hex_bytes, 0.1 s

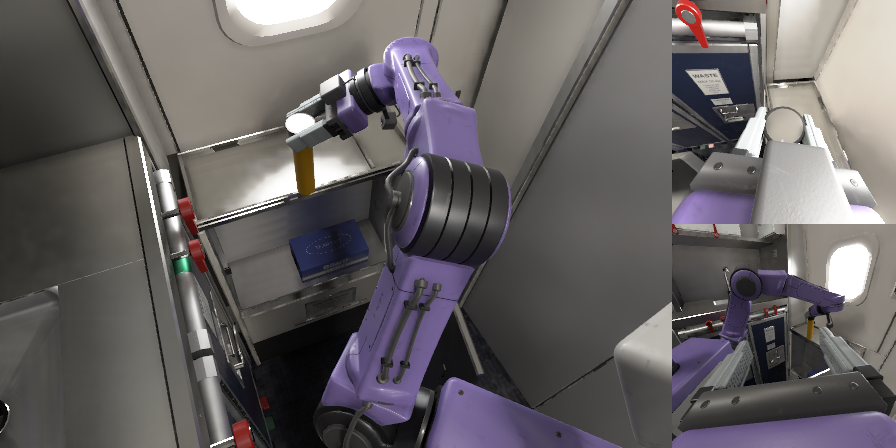R 398 400 293, -97 7 24, 22 -15 96, 94. L -65 550 565, -84 55 -4, -4 0 100, 50. Camera 1131, 0 83 56, 100 0 0

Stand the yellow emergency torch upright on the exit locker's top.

8008008008008008000008068A582C7D280182B934
